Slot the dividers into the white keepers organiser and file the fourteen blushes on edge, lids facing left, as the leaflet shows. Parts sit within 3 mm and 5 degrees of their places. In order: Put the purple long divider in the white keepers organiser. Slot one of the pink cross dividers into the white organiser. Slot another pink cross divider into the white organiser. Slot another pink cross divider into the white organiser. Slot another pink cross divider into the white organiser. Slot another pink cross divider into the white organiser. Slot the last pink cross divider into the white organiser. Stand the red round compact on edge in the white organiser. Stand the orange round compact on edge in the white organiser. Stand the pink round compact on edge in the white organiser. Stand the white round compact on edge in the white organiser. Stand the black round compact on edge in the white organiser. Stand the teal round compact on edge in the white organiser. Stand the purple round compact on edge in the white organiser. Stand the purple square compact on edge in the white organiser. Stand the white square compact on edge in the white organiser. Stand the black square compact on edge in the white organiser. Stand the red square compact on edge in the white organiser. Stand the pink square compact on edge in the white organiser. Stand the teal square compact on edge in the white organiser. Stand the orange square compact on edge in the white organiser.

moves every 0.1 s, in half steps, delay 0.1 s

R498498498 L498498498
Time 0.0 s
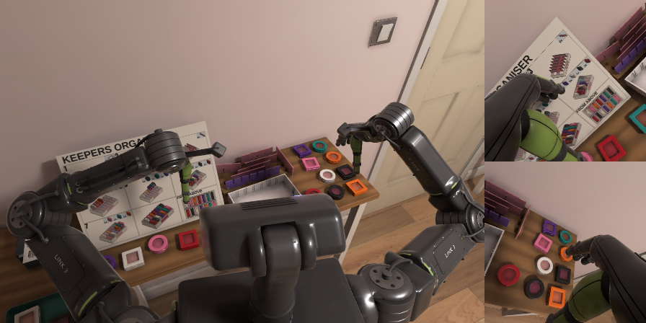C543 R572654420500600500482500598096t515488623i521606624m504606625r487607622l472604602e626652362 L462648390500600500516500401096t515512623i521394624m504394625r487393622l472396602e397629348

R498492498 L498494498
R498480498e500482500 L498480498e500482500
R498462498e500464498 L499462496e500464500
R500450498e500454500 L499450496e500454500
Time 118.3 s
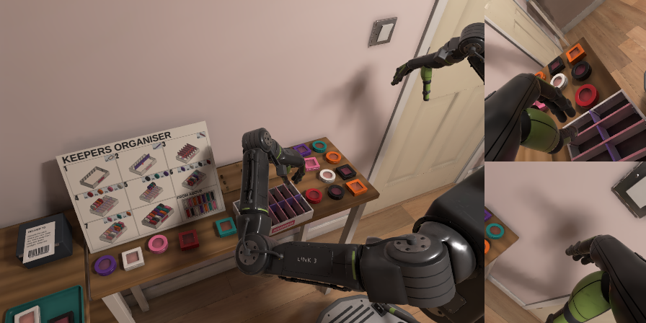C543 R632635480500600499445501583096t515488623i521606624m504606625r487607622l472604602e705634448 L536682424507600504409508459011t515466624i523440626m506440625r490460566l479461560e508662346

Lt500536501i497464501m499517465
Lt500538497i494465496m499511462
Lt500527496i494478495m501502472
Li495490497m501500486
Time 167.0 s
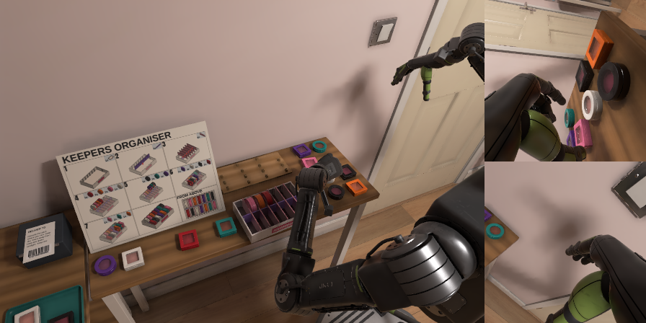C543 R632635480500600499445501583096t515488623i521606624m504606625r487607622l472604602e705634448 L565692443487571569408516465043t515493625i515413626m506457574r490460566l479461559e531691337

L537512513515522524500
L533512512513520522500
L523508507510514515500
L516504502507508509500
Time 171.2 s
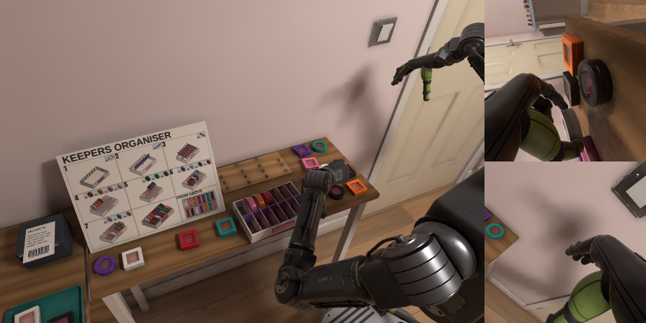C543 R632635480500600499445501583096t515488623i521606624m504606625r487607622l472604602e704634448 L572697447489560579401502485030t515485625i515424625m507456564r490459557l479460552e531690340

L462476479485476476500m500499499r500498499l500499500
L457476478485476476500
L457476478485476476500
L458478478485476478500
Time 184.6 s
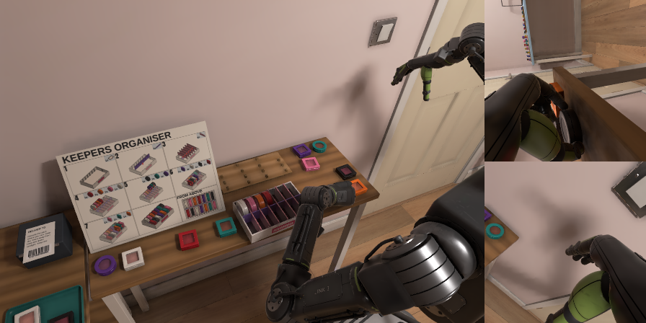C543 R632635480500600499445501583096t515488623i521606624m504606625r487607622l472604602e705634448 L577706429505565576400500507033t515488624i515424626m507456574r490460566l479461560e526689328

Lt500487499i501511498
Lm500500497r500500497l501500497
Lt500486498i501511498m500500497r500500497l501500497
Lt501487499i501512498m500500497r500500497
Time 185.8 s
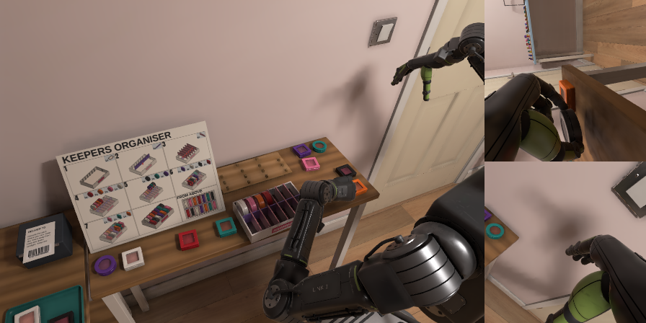C543 R632635480500600499445501583096t515488623i521606624m504606625r487607622l472604602e705634448 L576698429505565576400501506031t515487624i515425625m507456564r491460558l479460552e523687330

L486484498483476478500
L484486498483474478500r500499499l500499499
L482486500485474478500
L480486499485474478500
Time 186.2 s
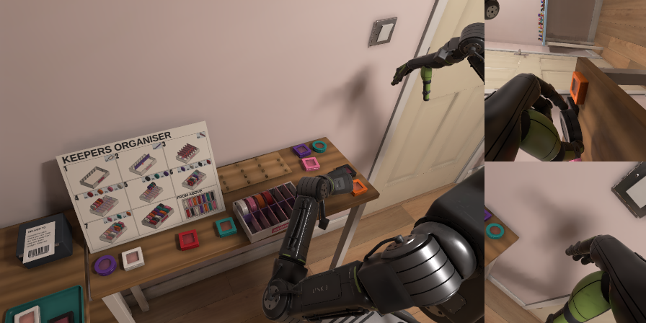C543 R632635480500600499445501583096t515488623i521606624m504606625r487607622l472604602e705634448 L572695429503573568402516488031t515487624i515425625m507455563r490459557l478459552e524687330

L480486497483474480500r500498499e509506495
L478486497483476480500e508506497
L478486499483476478500
L478486499483474478500
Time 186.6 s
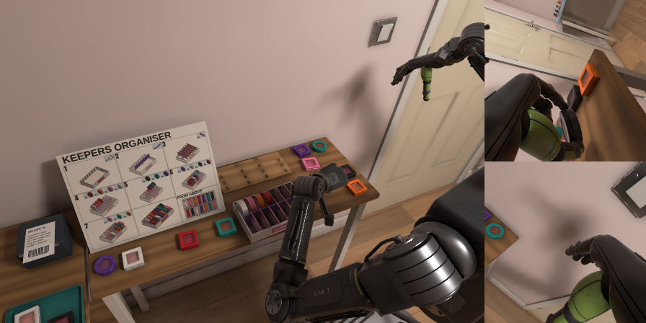C543 R632635480500600499445501583096t515488623i521606624m504606625r487607622l472604602e705634448 L568692429504581559410529467031t515487624i515425625m507455563r490457556l478458551e525688329

L478486499483474480500
L480488497483476480500
L478488499485474480500
L478488499485474478500
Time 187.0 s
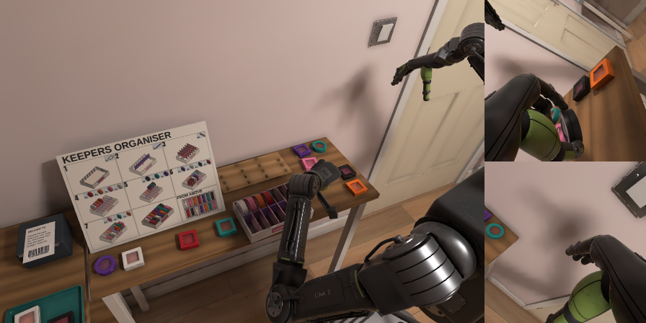C543 R632635480500600499445501583096t515488623i521606624m504606625r487607622l472604602e705634448 L563690429508587549424537446031t515487624i515425625m507455563r490457555l478458551e525689328

L478488499483476478500
L478490499483476480500
L476490499483474480500
L478490497483474478500
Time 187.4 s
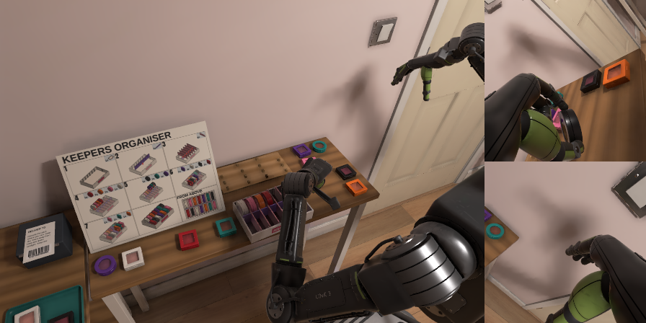C543 R632635480500600499445501583096t515488623i521606624m504606625r487607622l472604602e705634448 L559688429514591539443540429031t515487624i515425625m507455563r490457555l478458551e526689329

L478492497485474478500
L476492499483474480500
L476492499483476480500
L476492499483476480500
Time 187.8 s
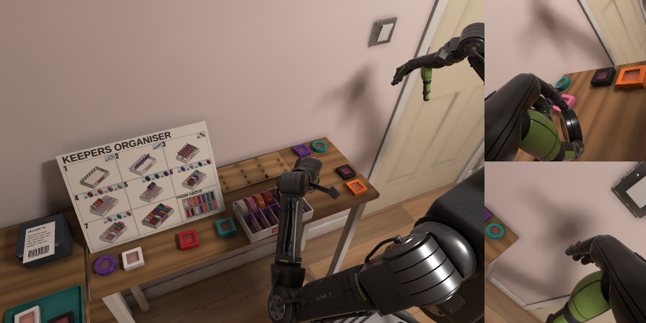C543 R632635480500600499445501583096t515488623i521606624m504606625r487607622l472604602e705634448 L554687428523592531465537414031t515487624i515425625m507455563r490457555l478458551e526690329

L478494497483474478500
L478494497483474478500e507506507
L476496497483476480500
L476496499485476480500
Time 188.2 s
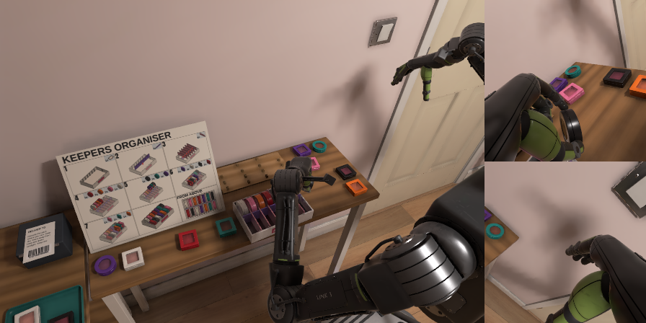C543 R632635480500600499445501583096t515488623i521606624m504606625r487607622l472604602e705634448 L550686428534591524488529405031t515486624i515425625m507455563r490457555l478458551e527690330

L476494499485474478500
L476496497483474478500
L476496497483474480500
L476496497483476480500
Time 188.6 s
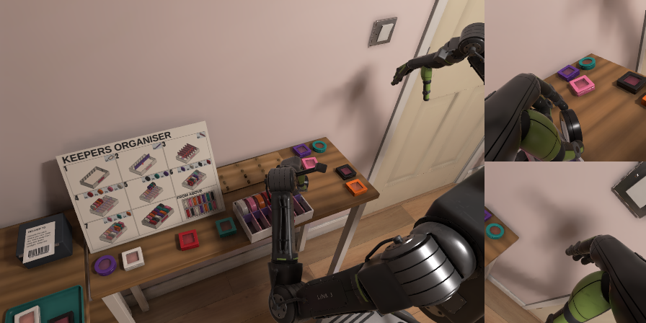C543 R632635480500600499445501583096t515488623i521606624m504606625r487607622l472604602e705634448 L545685428545587520510517402031t515486624i515425625m507455563r490457555l478458551e527690331

L476496497483476480500
L478496497483476480500
L478496495483476480500
L480496495485478480500
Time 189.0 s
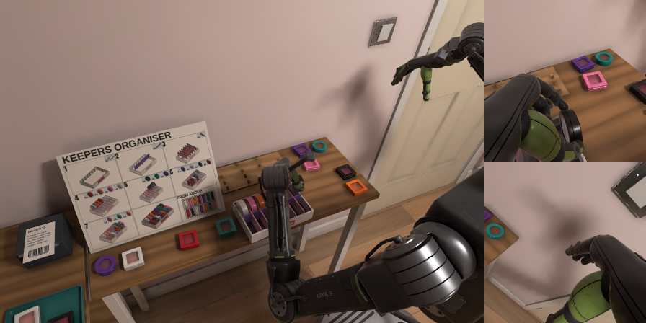C543 R632635480500600499445501583096t515488623i521606624m504606625r487607622l472604602e705634448 L540685427555582518530501405031t515486624i515425625m507455563r490457555l478458551e527690333

L484498498490482485500
L490498499493490491500
L496498497496496497500
hold
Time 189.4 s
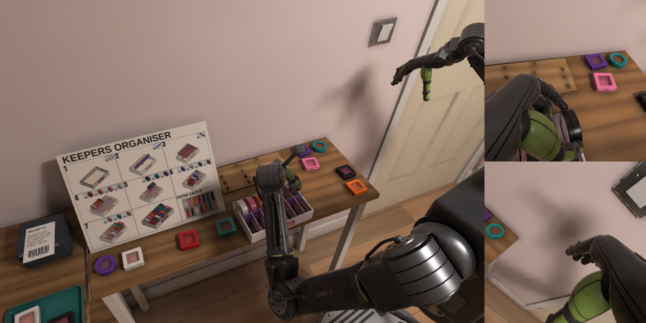C543 R632635480500600499445501583096t515488623i521606624m504606625r487607622l472604602e705634448 L537685427562576518541488410031t515486624i515425625m507455563r490457555l478458551e527689334

hold
L498500500500498500500
L497506504
L499516508
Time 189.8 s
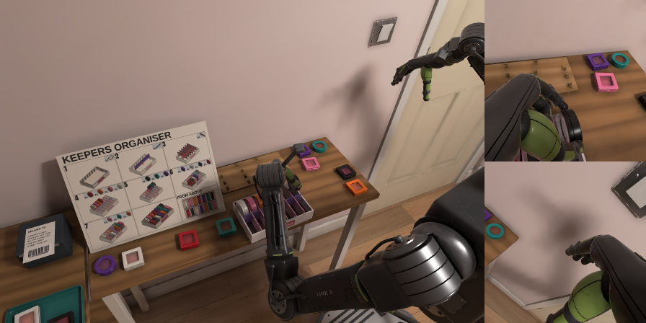C543 R632635480500600499445501583096t515488623i521606624m504606625r487607622l472604602e705634448 L537685428562576519543488410031t515486624i515425625m507455563r490457555l478458551e527689334

L499526508
L497534504
L498536498
L500528498502498500500
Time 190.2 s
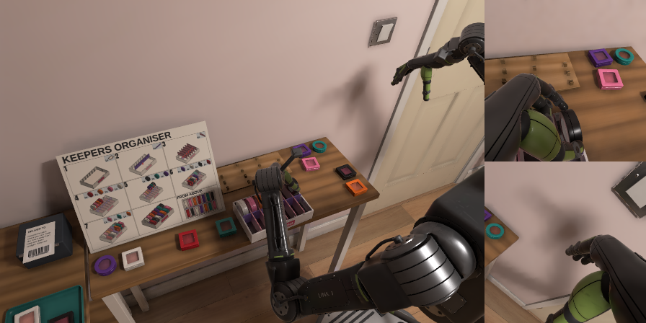C543 R632635480500600499445501583096t515488623i521606624m504606625r487607622l472604602e705634448 L537691429562576519542487410031t515486624i515425625m507455563r490457555l478458551e529691334

L500516498
hold
hold
Lt499490499i501510499
Lt499492499i501508499
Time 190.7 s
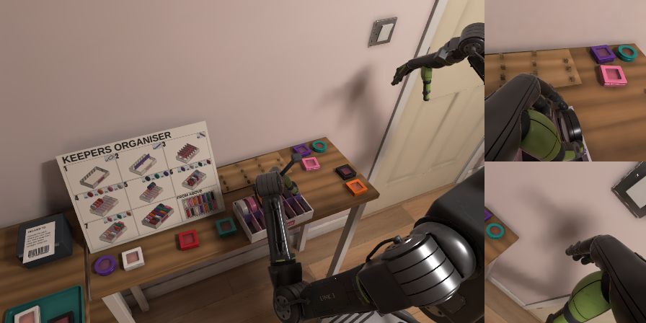C543 R632635480500600499445501583096t515488623i521606624m504606625r487607622l472604602e705634448 L537695429562576520543488411031t515486624i515425625m507455563r490457555l478458551e530692332

Lt499494499i501506499m500500501r500501501l500500501
Lt499495499i500505499m500500502r500501502l501501502
Lt499496500i500504500m500501504r500501503l501501503
Lt500497500i500503500m500501504r500501503
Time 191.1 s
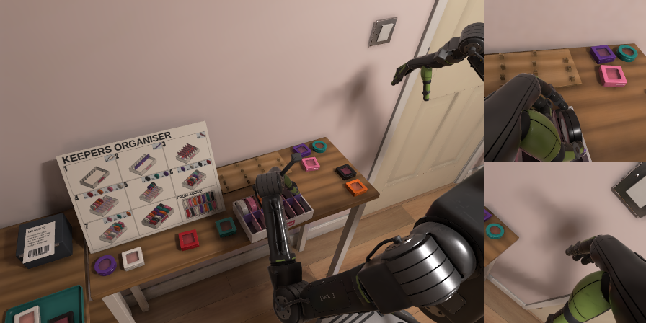C543 R632635480500600499445501583096t515488623i521606624m504606625r487607622l472604602e705634448 L537695429562576520543488411032t515487624i515425625m507455564r490458557l478459552e530692332

L501500496i500503500
Lt500499500i500501500m500499499r500500499l500500499
Lt500501500i500499500m500499497
Lt500503500i500497500
